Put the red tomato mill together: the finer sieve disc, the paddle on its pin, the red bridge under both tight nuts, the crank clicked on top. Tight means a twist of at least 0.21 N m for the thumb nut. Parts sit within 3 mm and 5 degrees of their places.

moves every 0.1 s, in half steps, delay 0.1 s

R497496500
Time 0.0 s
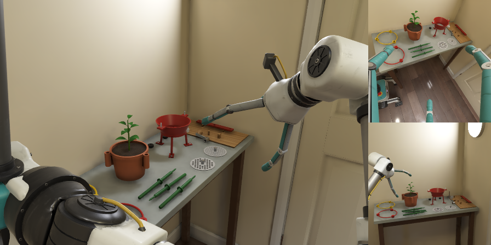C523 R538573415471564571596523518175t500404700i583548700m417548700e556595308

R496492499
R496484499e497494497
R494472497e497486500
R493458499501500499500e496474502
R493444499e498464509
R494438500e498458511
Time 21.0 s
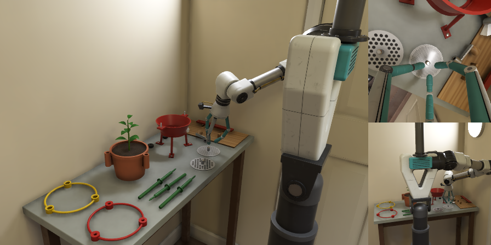C523 R532654567485596525548485586026t500481699i517510699m483510699e630555558

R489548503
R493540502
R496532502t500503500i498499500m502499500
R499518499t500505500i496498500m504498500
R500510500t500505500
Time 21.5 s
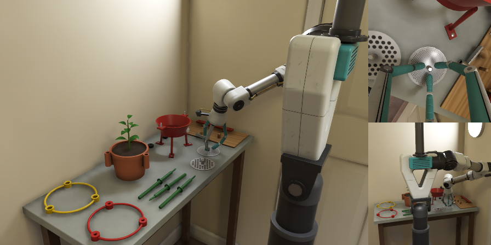C523 R531663568485596524549486586023t500482699i516509699m484509699e627560558

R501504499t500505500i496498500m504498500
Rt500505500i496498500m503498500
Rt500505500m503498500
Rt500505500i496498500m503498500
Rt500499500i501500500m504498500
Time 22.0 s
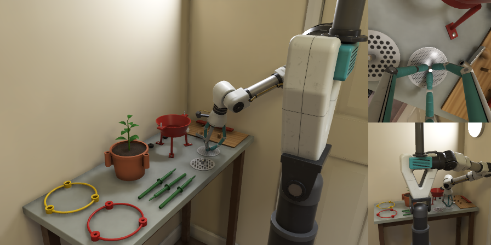C523 R531664568485596524549486586011t500490700i511507699m489506699e627561558

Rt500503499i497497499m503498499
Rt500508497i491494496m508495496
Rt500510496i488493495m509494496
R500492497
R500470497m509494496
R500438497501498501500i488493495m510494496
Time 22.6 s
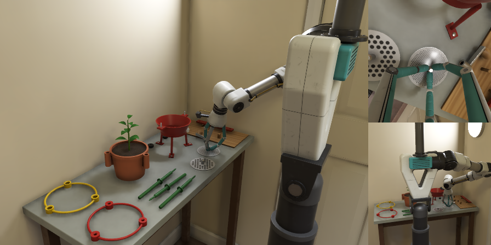C523 R531664568485596524549486586008t500492699i510506699m491505699e627561558

R496398499501496501500
R493366499501494499500t500509497
R483344501500490500500t500510497i487492495m512493495
R472334502500488500500t500511496i485491494m514492494
R455336505500484500500
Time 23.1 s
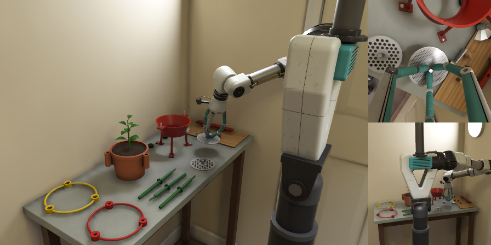C523 R529646569484596524547486587007t500492699i509506699m491505699e630554558

R437344508500482500500i486491494e463474515
R409366512499482499500e426492520
R385394515500482497500e398508521
R364446517500482500500e375524517
R356498516500484500500
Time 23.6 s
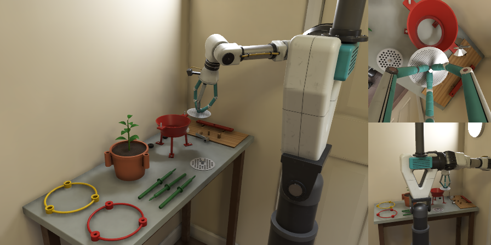C523 R516618571481596522537486592007t500492699i509506699m491505699e621550561

R373556515501486501500
R399596511501488501500
R435608506501490501500
R466600502
R487566499
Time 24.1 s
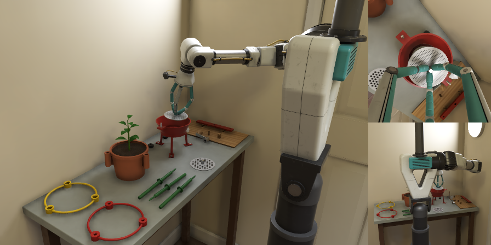C523 R493627575480596519528487595007t500492699i509506699m491505699e599559562

R500536497501498501500
hold
R501502496
R500498497501500501500
hold
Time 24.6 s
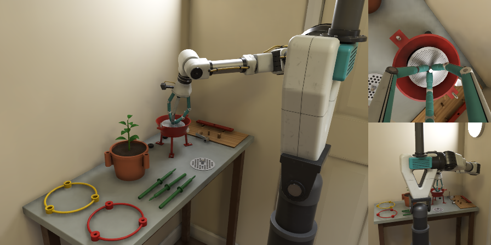C523 R491636575479596519526487596007t500492699i509506699m491505699e598563561

hold
R500506497497500495500
R498516496495500490500
R497524495494500489500
R497528495494500489500
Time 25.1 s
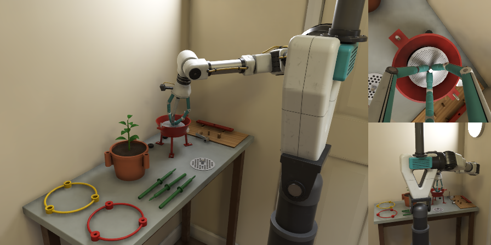C523 R491637575481597518526487596007t500492699i509506699m491505699e597563560

R500526494
R501522496
R503514497i486490494m515493494
R501508499t500508497i490492495m511494495
R500502497t500503499i496497499m504498499
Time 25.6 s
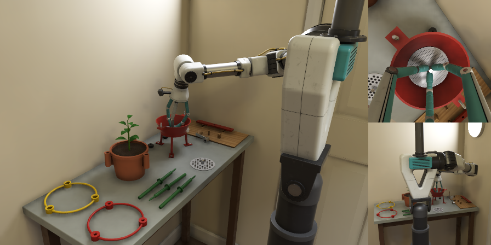C523 R491643575485598515525489596007t500492699i509506699m491505699e593565560

R500498497t500499500i500501500m499500500
Rt500499500i501501500m499501500
R501494496t500498500i501501500m498501500
Rt500498500i502501500m498501500
Rt500494500i505503500m495502500
Rt500493500i505503500m495503500
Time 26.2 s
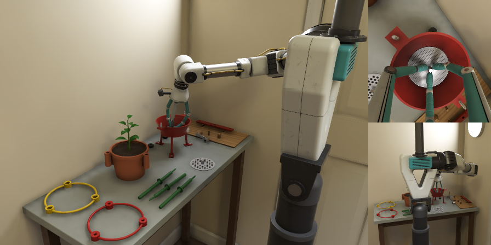C523 R491643574485598516525489596014t500488699i512508699m488507699e593566560

Rt500494500i503501500
Ri501500500
Ri501500500
R500494497
R501474496
R504450496503500503500t500498500i502501500m498501500e512476508
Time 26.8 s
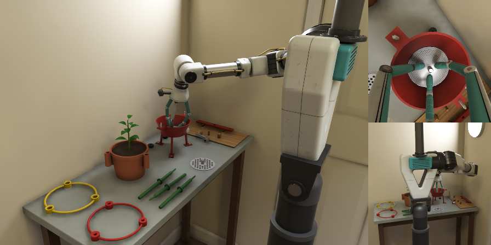C523 R491643574485598516525489596026t500481699i517510699m484510699e593566560

R511424502512504514500
R519410515524508524500
R526408542530514532500
R531414573530518532500
R531432603523520526500
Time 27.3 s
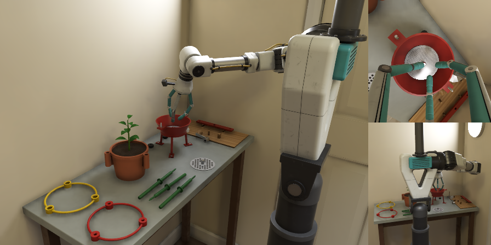C523 R492630577477594525530482594030t500479699i518511699m482511699e601561561

R529456626515520516500
R526486636509522508500e523486502
R522518638503522503500e499496501
R514552622494524495500
R505578602485524487500
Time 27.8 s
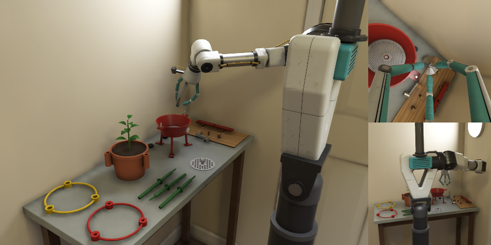C523 R498622602471588539545477586030t500479699i518511699m482511699e609557562

R498584571484520485500
R497578543488516486500
R497552519
R500526506498504496500
hold
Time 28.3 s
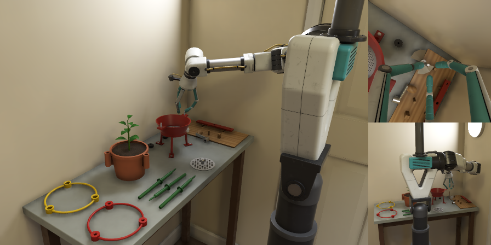C523 R499637616483593534554480582030t500479699i518511699m482511699e598562561

hold
R501498496500500500500
hold
R501500496
R499516499
R499536501500500503500
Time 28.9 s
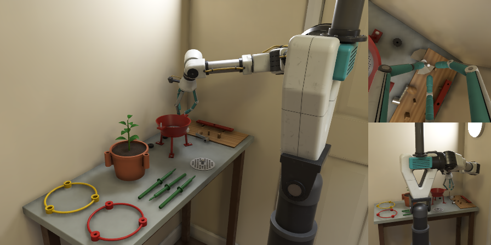C523 R499639616484593533554480582030t500479699i518511699m482511699e597563561

R497552503
R497556506502500504500
R496548504e486516495
R497536503501500501500t500502500i498499500m502499500
R499522501t500504500i496498500m504498500
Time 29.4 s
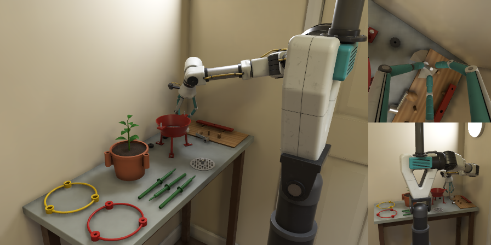C523 R498648618482592534555481582030t500479699i518511699m482511699e596566559

R500510500i496498500m504498500
R501504499t500504500i496497500m504498500
Rt500504500i496497500m504498500
Rt500504500i496497500m504498500
Rt500504500i496498500m504498500
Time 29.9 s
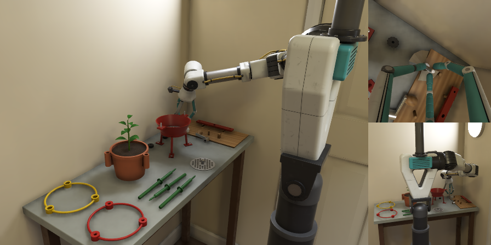C523 R498651618482592534555481582017t500485699i513507699m487508699e595567559

Rt500504500i496498500m504498500
Rt500504500i496498500m504497500
Rt500500501i499500500m504497500
Rt500503499i495497498m504497498
R500494497t500508497i489494495m509495496
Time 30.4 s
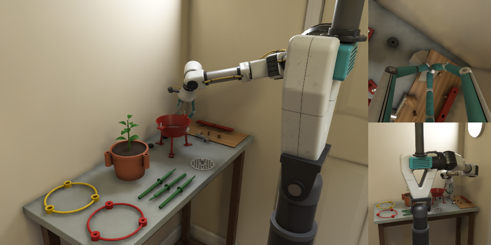C523 R498651618482592534555481582008t500489700i510505700m492505700e595567559

R500474497t500509496i488493495m509495495
R500444497m509494496
R500404494500496500500i490494496
R499372486500494500500m510494496
R498354472500488500500t500509497i489493495m511493495
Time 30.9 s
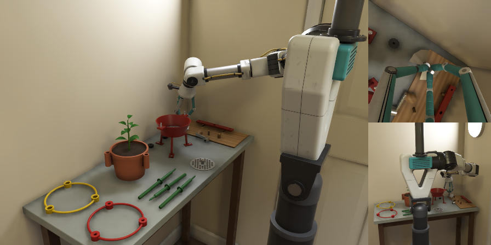C523 R498645618482592534554481582006t500490699i508505699m492505699e596565560

R496348456500484500500t500510496i487492494m513492494e524446516
R492354434500482500500t500511496i486491494m514491494e523450513
R491364414500480500500e519452512
R487386389500478500500
R485408373500478500500
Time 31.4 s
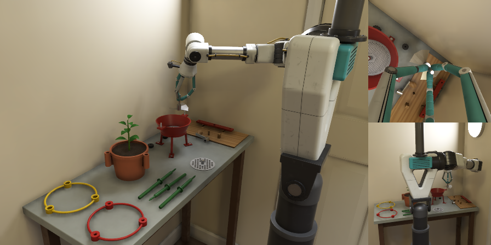C523 R496618610478592532546481587005t500491698i508504699m493505699e601555563

R482446358499478499500
R484484354499478499500
R484534368500480500500
R487572389500484500500e505528494
R492588425500488500500
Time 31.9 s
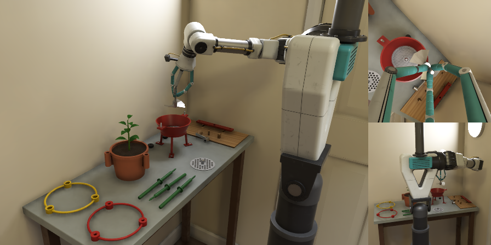C523 R492609584474592529533480592005t500491698i508504699m493505699e602554563

R496584456
R499556480
R501530490499498501500
R503510494499498501500
hold
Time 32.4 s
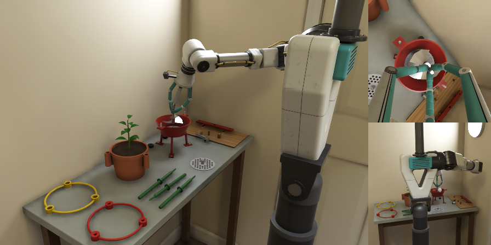C523 R491623575472592527528481594005t500491698i508504699m493505699e602559562

hold
R500496497
hold
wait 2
R500494497
hold
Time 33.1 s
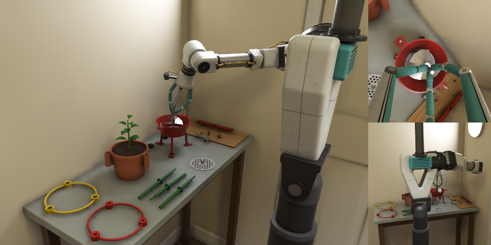C523 R491624575472592527527481594005t500491698i508504699m493505699e602559562

hold
R497500500494500492500
R496506502488500484500
R496504502488500484500
hold
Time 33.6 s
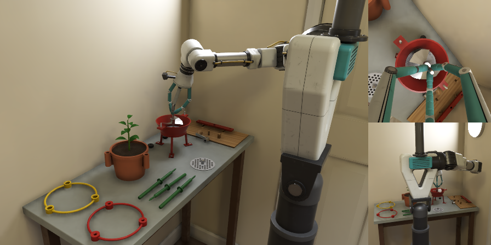C523 R491624575476594523527483595005t500491698i508504699m493505699e600559562

hold
R503496497499500499500
hold
hold
R500500497499500499500
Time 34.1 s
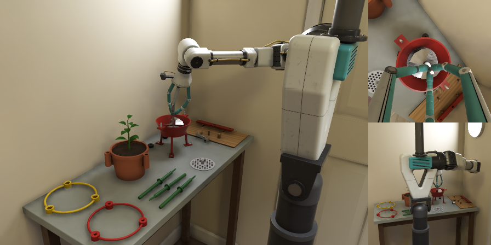C523 R491625575479596520526485595005t500491698i508504699m493505699e597559562

R501504496
R503510497497500500500
R503514497
R503518497
R501518496500500500500
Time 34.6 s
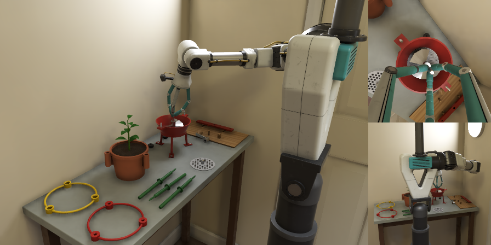C523 R491627575479596519526487596005t500491698i508504699m493505699e597559562

R501520496
R500520497
R500516497
R501512496
hold
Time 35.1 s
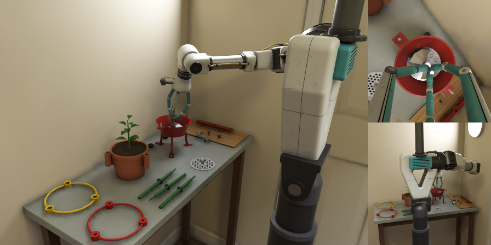C523 R491631575480596519526487596005t500491698i508504699m493505699e597561561

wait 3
R500500497t500505498i493496497m507495497
Rt500499500i499500500m500500501
Ri501500500m499500500
Rt500499500i501501500m498501500
Rt500498500i502501500
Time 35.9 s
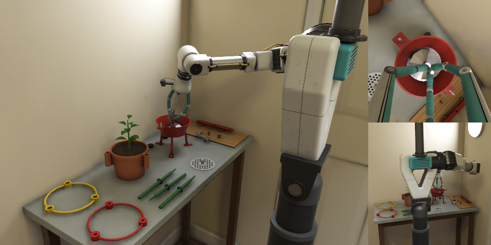C523 R491632575480596519526487596008t500489699i509505699m492505699e597561561

Rt500497500i502501500m498501500
Rt500491500i508505500m492504500
Rt500492501m492504500
Rm493503500
hold
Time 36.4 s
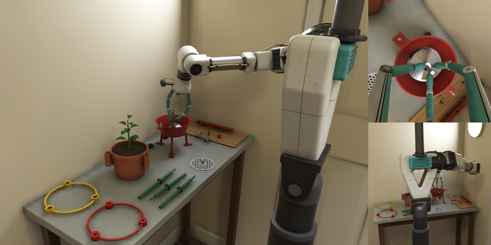C523 R491632575480596519526487596025t500481699i516509699m485509699e597562561

R503482497t500499500
R504456496
R520434507504504504500t500494500i505503500m495503500
R544426529513508512500t500490500i509505500m491505500e564464509
R574444561524512519500e605464506
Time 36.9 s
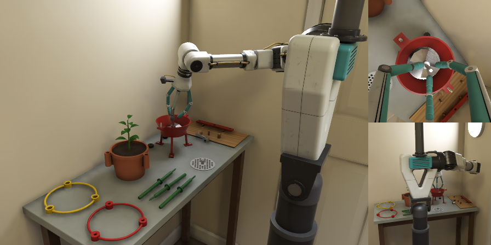C523 R491628575479596519526486596032t500477700i519511699m480511699e598560561

R595474586531516522500m496503500e630464499
R606504603531518520500e628468492
R607526612525518511500
R605538616516518503500
R603548616510518498500
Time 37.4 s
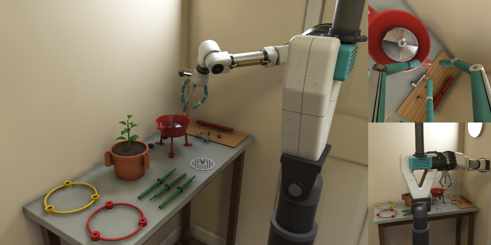C523 R508623592472588538538474589050t500469700i527515699m473516699e619553561

R601554618505518497500
R600560616505516497500
R595564612495516490500
R588568611478518480500
R575566602462518471500
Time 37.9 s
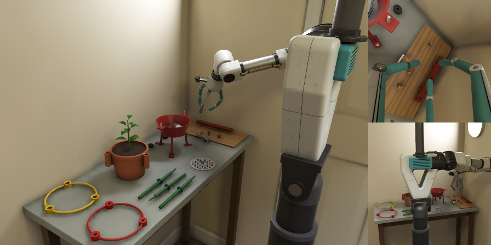C523 R528634616478587544547470583050t500469700i527515699m473516699e630551559

R559568590450518466500e388536517
R542568567449516467500
R528566544454514470500
R515554522466510478500
hold
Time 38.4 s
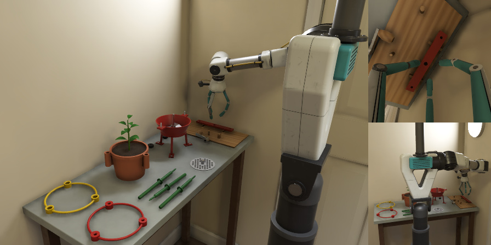C523 R541649632500598518552485584050t500469700i527515699m473516699e611557562

R506512500
hold
R503498497
hold
hold
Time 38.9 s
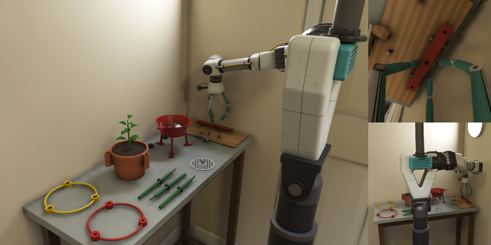C523 R543653633506599509554489584050t500469700i527515699m473516699e602560561

R501512496
R503526497
R501538499
R501538499501500501500
R500532497
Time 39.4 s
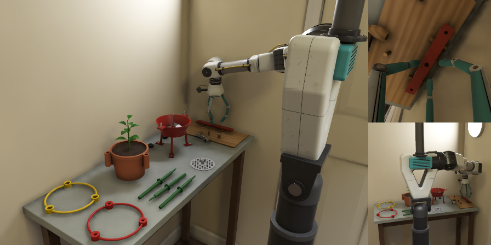C523 R542657633506599509554489584050t500469700i527515699m473516699e601561561

R503524497t500503500i498499500m502499500
R503514497t500508500i493496500m507496500
R503508497t500512500i490494500m510494500
Rt500501500i491495500m509494500
Rt500502499i497498499m502498499
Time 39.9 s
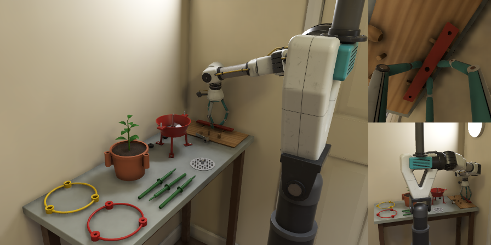C523 R542662633506599510554489584037t500475700i521513700m479513700e600564560

Rt500507497i494495496m506495496
Ri495496497m505496497
Rt500511498i492494498m508494498
Ri493494498
hold
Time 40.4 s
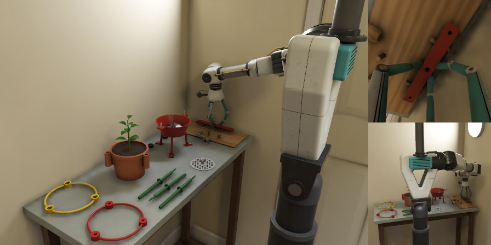C523 R543663633506599510554489584031t500476699i516512698m484512698e600564560

hold
hold
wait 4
R501470493500498500500
R498444490500494500500
R485406478499480501500
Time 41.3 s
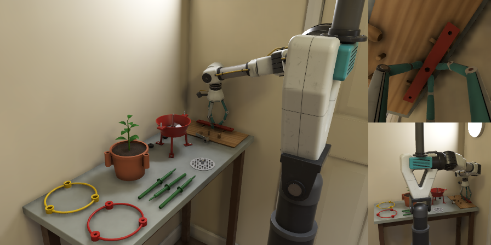C523 R543662633506599510554489584030t500476699i515512698m485512698e600564560

R470382462497464500500e528454511
R450374439497448500500e523452513
R433378421496434499500e517456508
R423388406496422499500e505468507
R414398398494414500500e496472504
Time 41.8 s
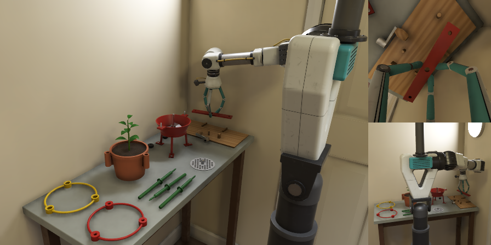C523 R536642626503599510532490594029t500476700i515512698m485512698e606555562

R408410393496406502500
R405418390499404501500
R402428385499402501500
R400436384501404501500
R397444381501408501500
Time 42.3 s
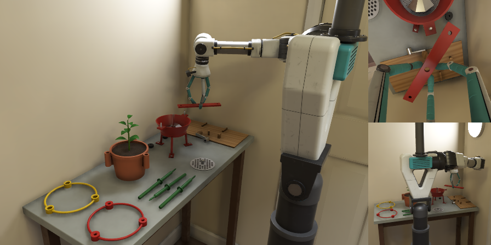C523 R517625606497600508471491595029t500476700i515512698m485512698e604551563

R396454380501414501500e442496499
R396468380503424503500e433502496
R400488384503434503500e433506494
R420512407501452501500e443514492
R446532435501468501500
